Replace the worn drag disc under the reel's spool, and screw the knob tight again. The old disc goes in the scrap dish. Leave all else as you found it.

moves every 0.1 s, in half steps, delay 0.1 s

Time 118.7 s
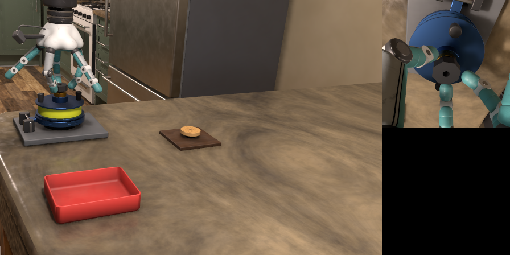C520 R425580509500600500530500595042t500471647i613464629m517523646r483523647l387464629e398435454

R500498496500600500500
R500498498500600500500
R500498498500602500500
R500498496500602500500
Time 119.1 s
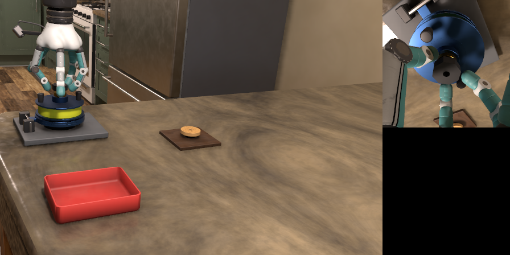C520 R425580509500600500588500547042t500471647i613464629m517523646r483523647l387464629e398435454

R500498496502600500500
R500498496502600500500
R500498496500600500500
R500498498500600500500
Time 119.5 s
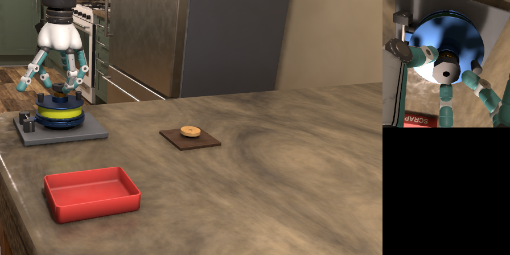C520 R425580508500600501596500472042t500471647i613464629m517523646r483523647l387464629e398435454

R500498498500600500500
R500498496500600500500
R500498496500600500500
R500498498500596500500
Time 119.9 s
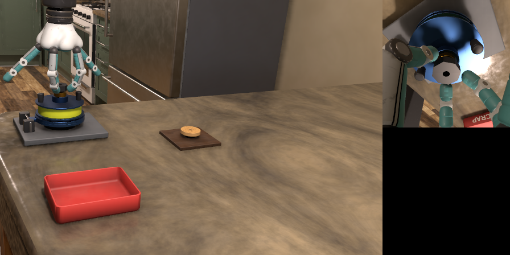C520 R425580508500600500540500409042t500471647i613464629m517523646r483523647l387464629e398435454

R500498498500584500500
R500500496500568500500
R500498496500550500500
R500498498500532500500
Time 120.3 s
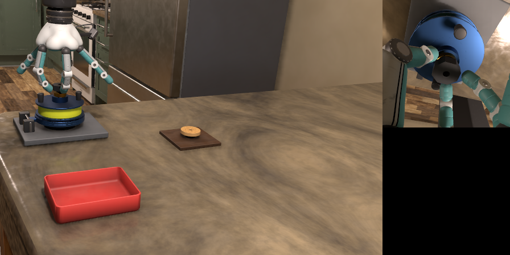C520 R425580508500600500487500401042t500471647i613464629m517523646r483523647l387464629e398435454

R500498498502514498500
hold
R500498496500500500500
hold
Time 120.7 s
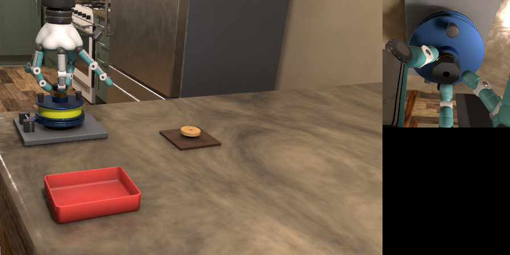C520 R425580509501600500472501404042t500471647i613464629m517523646r483523647l387464629e398435454

hold
Rt500503500m499499501r502498500
R500498498500498500500t500505500m498497501r503496500
R500498498500496500500t500505500r503496500
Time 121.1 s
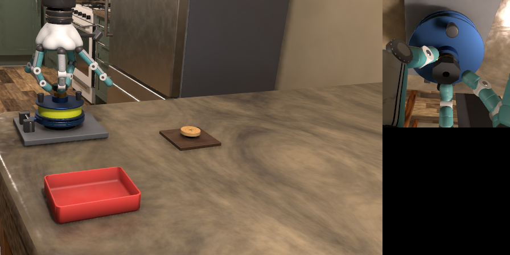C520 R425580508501600500472500404040t500472647i613464629m517523647r483523647l387464629e398435454

R500498496500494500500t500505500m497495500r503495500
R500498496500482500500t500501499m499498499r501499499
R500498496500466500500t500510495i498500502m494492495r506492495l502500502
R500498496500446500500t500519489i495501504m489486491r511486491l505501504
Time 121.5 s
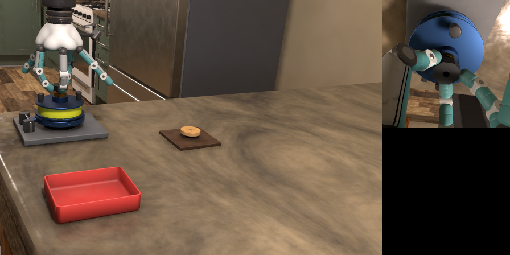C520 R425580509501600500483500401032t500476646i613464629m514519647r485519647l387464629e398435454

R500498498500426500500t500526484i494502505m486481487r515481486l506502505
R500496496500412500500t500529480i494502505m484478484r517478483l506502505
R500496496500404500500t500529479i494502505m484478483r518478482l506502505
R500496496500400502500t500529480i494502505l506502505
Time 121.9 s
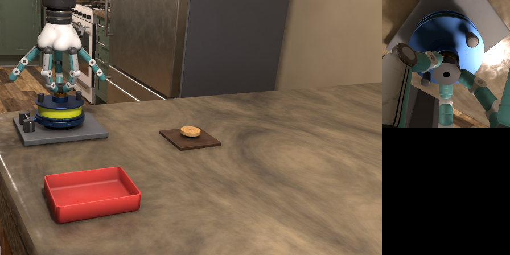C520 R425580509501600500541500409027t500479645i606465635m513518645r486517646l394465635e398435454

R500496496500400502500i494502504m484479484r517478483l506502504
R502496496502400500500i494502504m483478483l506502504
R500496496502400500500i494502504l506502504
R500496498500400500500i493502504l507502504
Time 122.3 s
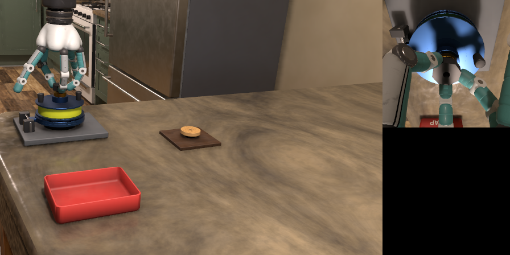C520 R425580508500600501593500463027t500479645i599468640m513518645r487517646l401468640e398435454

R502496498500400500500
R500496498500398500500
R500496498500398500500i497501501m484479484r518478483l503501501
R500496498500400500500
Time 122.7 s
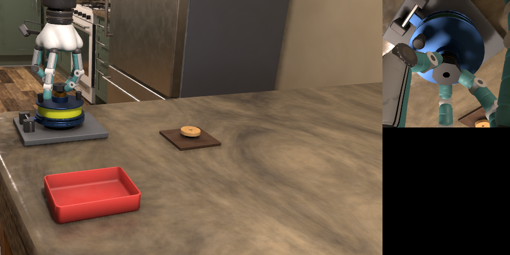C520 R425580508500600500592500539027t500479645i593470643m513518645r486517646l407470643e398435454

R500496498500400500500i497501501l503501501
R500496498500400500500
R500496498500400500500
R500496498500400500500
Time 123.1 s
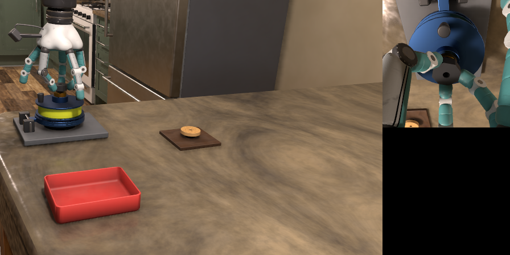C520 R425580508500600500539500592027t500479645i590471644m513518645r486517646l410471644e398435454

R500494498500398500500
R500496498500398500500
R500496498500400500500
R500494498500400500500
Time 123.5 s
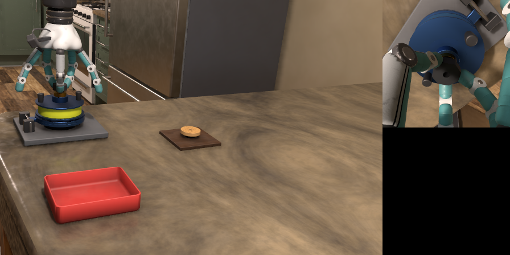C520 R425580508500600500463500593027t500479645i590471644m513518645r486517646l410471644e398435454

R500496498500400500500
R500496498500400500500t500528481i499500501r519479483l501500501
R500494498500400500500
R500496496500400500500
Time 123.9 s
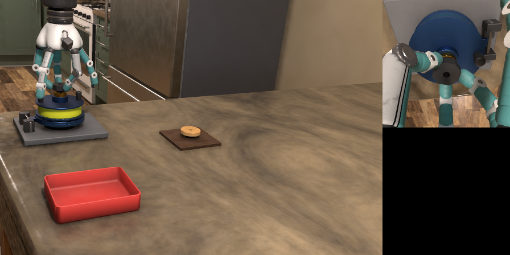C520 R425580509500600499405500532027t500479645i590471645m513518645r487518646l410471645e398435454

R500496496500398498500
R500494496500398498500
R500494496500402500500
R500496496500412500500
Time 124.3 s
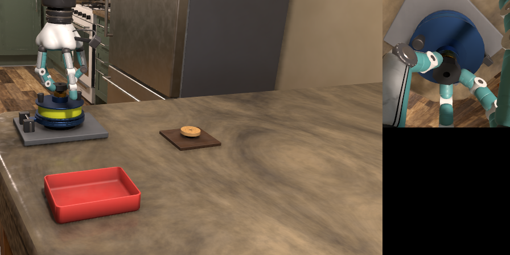C520 R425580509501600500406500466027t500479645i589471645m513517645r487518646l411471645e398435454

R500496496500426500500
R500494496500444500500
R500496496500462500500
R500496496502480500500t500526483m484481485r517480484
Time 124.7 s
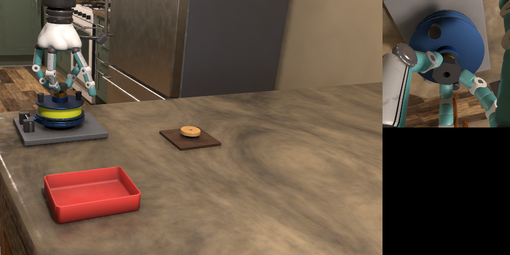C520 R425580509501600500435500424027t500479645i589471645m513518645r487518646l411471645e398435454

Rt500520488i499501500m487485489r514484488l501501500
Rt500519489m487486490r514485489
Rt500520489
Rt500520488i501500500l499500500
hold
R500494496
hold
Rt500520489m488487491
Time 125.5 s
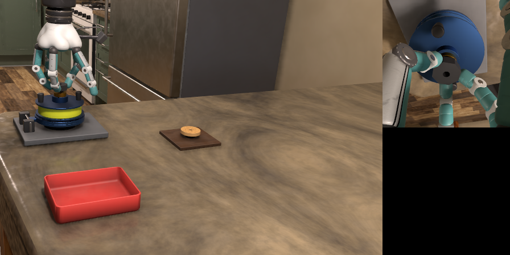C520 R425580509501600500439501421028t500478646i589471646m513518646r487518646l411471646e398435454

hold
Rt500519489r513486490
hold
Rt500510495m494493496r507493495
Rt500501500m500499500r501500500
R500494496500502500500t500499500m500501500r500501500
R500496496500504500500m500501500
R500498496500512500500t500500499m500501499r500500499
R500498498500524500500t500500499r500501499
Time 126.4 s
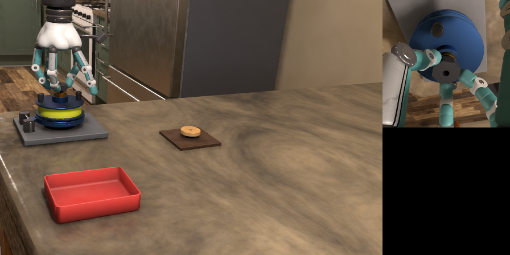C520 R425579508501600500438501422032t500476647i589471646m514519646r486519647l411471646e398434454

R500498498500544500500t500497499m502503499r498503499
R500498496500566500500t500496499m502503500
R500498496500582500500t500497500m502503500r498502500
R500498498500592500500i509497495m501502501r499502501l491497495
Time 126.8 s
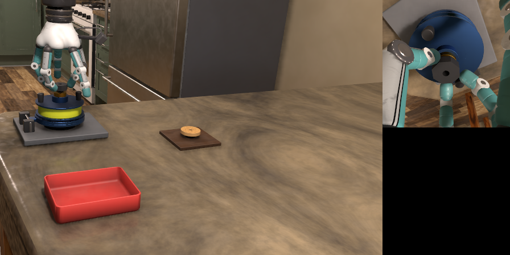C520 R425579508501600500416500446037t500474645i589471646m516521645r485521645l411471646e398434454

R500498498500598500500t500499501i513496492r499501501l487495492
R500498498500600500500t500499501i518494488r499501501l482494488
R500498498500600500500t500499501i514495490l486495490
R500498496500600500500i511496492m500501500r499501500l490497492
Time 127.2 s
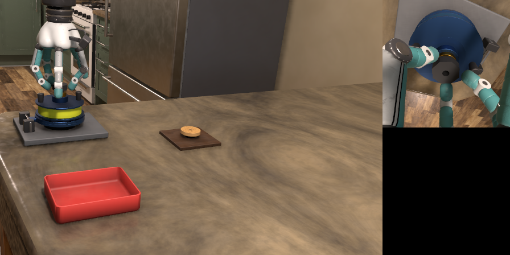C520 R425579508500600499401500517041t500471646i601468639m517523646r483523646l399467639e398435454

R500498496500600500500i506498495l494498495
R502498498500600500500i504499497l496499496
R502498498500600500500
R500498496500600500500
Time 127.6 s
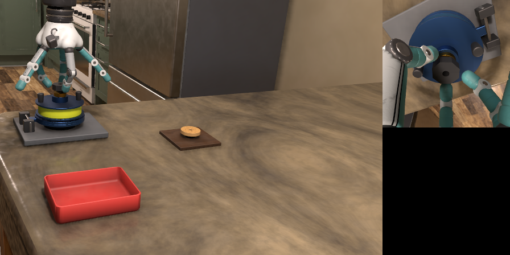C520 R425579508500600499441501581042t500471647i612464630m517524646r483524646l389464630e398435454

R500498496502600500500
R500498498502600500500i501499499
R500498498500600500500
R500498496500600500500
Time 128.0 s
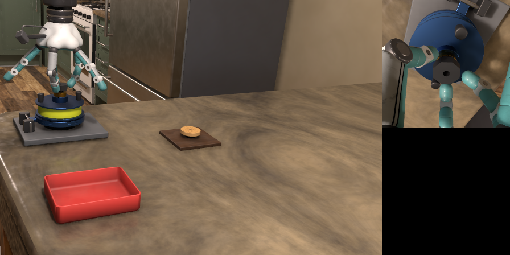C520 R425579508499600500514500599043t500471647i612464630m517524646r482524646l388464629e398435454

R500498496500600500500
R500498496500602500500
R500498498500600500500
R500498498500600500500
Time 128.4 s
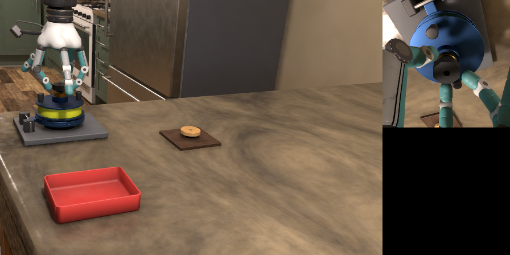C520 R425579508500600500580500560043t500471647i613463629m517524646r482524646l388464629e398435454

R500498496500600500500
R500498496502600500500
R500498498502600500500
R500498496500600500500
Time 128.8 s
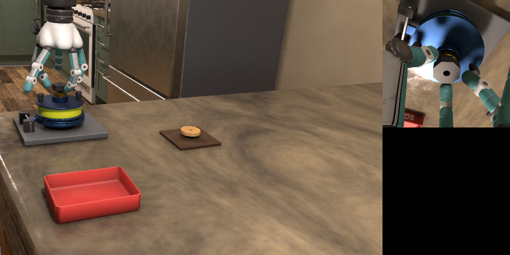C520 R425579508500600500599500488043t500471647i613463629m517524646r482524646l388464629e398434454

R500498496500600500500
R500498498500600500500
R500498498500600500500
R500498496500600500500
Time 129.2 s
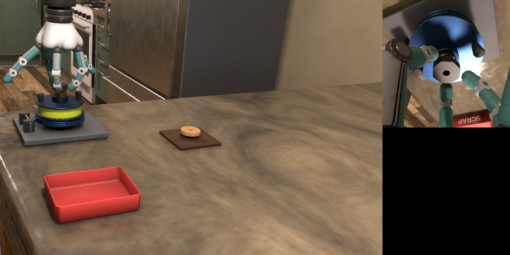C520 R425579508500600500563500422043t500471647i613463629m517524646r482524646l388464629e398434454

R500498496500594500500
R500498496500582500500
R500498498500566500500
R500498498500546500500
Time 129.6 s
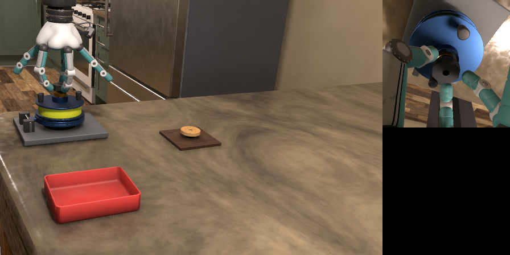C520 R425579508500600500490500400043t500471647i613463629m517524646r482524646l388464629e398434454

R500498498500528500500
hold
hold
hold
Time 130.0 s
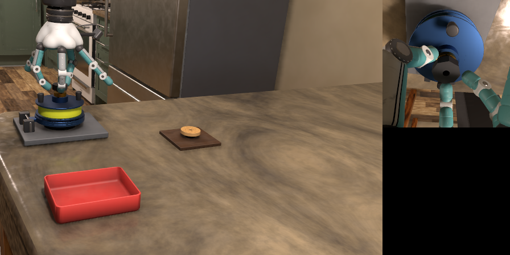C520 R425579509500600500473500404043t500471647i613463629m517524646r482524646l388464629e398435454

hold
hold
R500500496
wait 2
R500498498
hold
Rt500502500m500499500r501499500
Rt500505500m498496500r503497500
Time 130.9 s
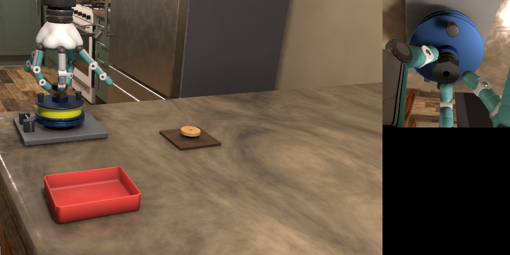C520 R425579509500600500473500404043t500471647i613463629m517524646r482524646l388464629e398435454

Rt500505500
R500498496502498500500t500505500m497496500r503496500
R500498496502494500500t500501500m497496500r502496500
R500498496500482500500r502496500
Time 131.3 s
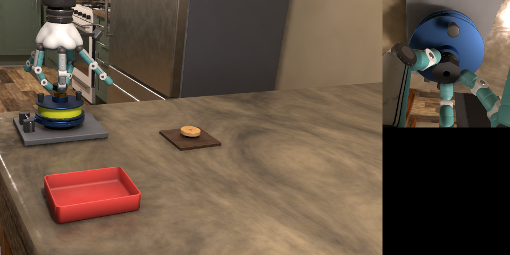C520 R425579509500600501474501403034t500476647i613463629m515520647r485520646l388464629e398435454

R500498496500466500500t500514493i499501501m494492495r506492495l501500501
R500498498500446500500t500526485i496502504m489483489r512484489l503501503
R500498498500426500500t500531480i493502506m486478484r515481485l505501504
R500498498500412500500t500528482i494502505r514482487l506502505
